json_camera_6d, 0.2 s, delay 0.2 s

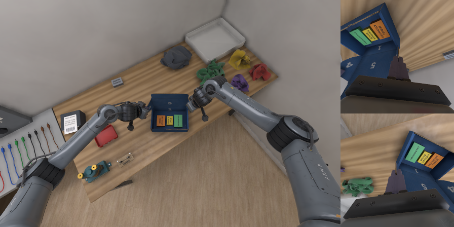R 127 -33 841, -6 18 98, -85 50 -15, 2. L -139 -25 837, 22 -10 97, -86 -49 15, 2. Base. Head 0 69. Camera 953, 0 -36 -93
{"right": {"position": [0.127, -0.033, 0.841], "rotation": [0.517, 0.847, -0.126, -0.854, 0.500, -0.146], "gripper": 0.002}, "left": {"position": [-0.139, -0.025, 0.837], "rotation": [-0.465, 0.863, 0.197, -0.857, -0.494, 0.146], "gripper": 0.002}, "base": [0.000, 0.000, 0.000], "head": [0.000, 1.200]}

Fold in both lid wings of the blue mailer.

{"right": {"position": [0.105, -0.015, 0.842], "rotation": [0.055, 0.996, -0.068, -0.998, 0.054, -0.015], "gripper": 0.000}, "left": {"position": [-0.109, -0.004, 0.838], "rotation": [-0.048, 0.964, 0.262, -0.998, -0.053, 0.013], "gripper": 0.000}, "base": [0.000, 0.000, 0.000], "head": [0.000, 1.200]}
